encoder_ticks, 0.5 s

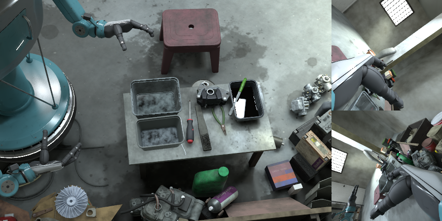R joints 15 9 -9 64 103 -71 -12, 383 -52 488, -35 93 12, 85 37 -37, 96, tips 15 -12 123, 21 106 124, 4 106 125. L joints -23 15 -2 90 47 55 74, 354 376 559, 97 -23 13, -23 -97 5, 96, tips 15 12 123, 21 -106 124, 4 -106 125. Torso joints 77. Camera 987 -300 1836, -27 36 -89, 79 62 2
2215,2151,1949,2775,3225,1239,1911,96,15,-12,123,21,106,124,4,106,125,1788,2224,2023,3068,2578,2675,2892,96,15,12,123,21,-106,124,4,-106,125,77

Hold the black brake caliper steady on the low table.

2207,2144,1974,2837,3206,1229,1916,96,15,-12,123,21,106,124,4,106,125,1793,2221,2030,3083,2563,2697,2911,96,15,12,123,21,-106,124,4,-106,125,27
